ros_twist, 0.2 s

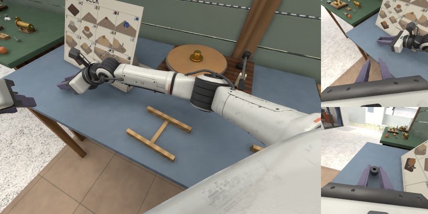R 705 120 35, 62 66 -44, 73 -68 0, 30. L 501 180 146, 67 -3 -74, -2 -100 2, 32. Base. Head -25 50. Camera 140 -33 422, 58 -27 -77, -42 -91 0

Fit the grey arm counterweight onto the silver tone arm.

right_twist: {linear: {x: -0.008, y: -0.018, z: 0.202}, angular: {x: -0.06, y: -0.02, z: 0.05}}
right_gripper: {position: 0.000}
left_twist: {linear: {x: 0.000, y: 0.000, z: 0.000}, angular: {x: 0.00, y: 0.00, z: 0.00}}
left_gripper: {position: 0.032}
cmd_vel: {linear: {x: 0.000, y: 0.000}, angular: {z: 0.00}}
head: {pan: 0.00, tilt: 0.00}
